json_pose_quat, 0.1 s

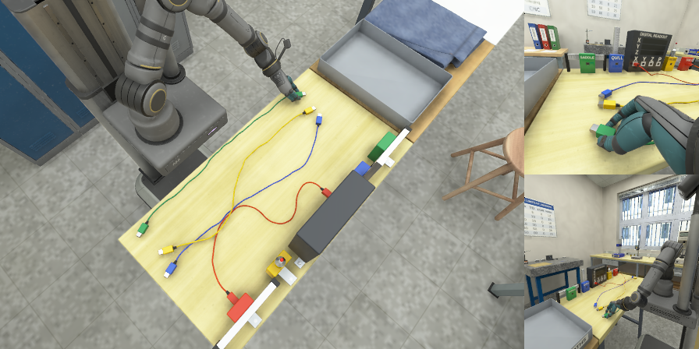R 290 409 832, 39 51 -77, 79 -61 0, 7, tips 13 25 105, 13 53 106, 5 37 62. Base. Camera 625 -160 1695, -24 29 -93, 73 68 2
{"arm": {"position": [0.290, 0.409, 0.832], "rotation": [0.153, -0.843, -0.415, -0.305], "gripper": 0.007, "thumb": [0.013, 0.025, 0.105], "index": [0.013, 0.053, 0.106], "middle": [0.005, 0.037, 0.062]}, "base": [0.000, 0.000, 0.000]}

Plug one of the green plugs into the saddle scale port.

{"arm": {"position": [0.292, 0.408, 0.849], "gripper": 0.000, "thumb": [0.014, 0.034, 0.102], "index": [0.015, 0.043, 0.103], "middle": [0.005, 0.037, 0.059]}}
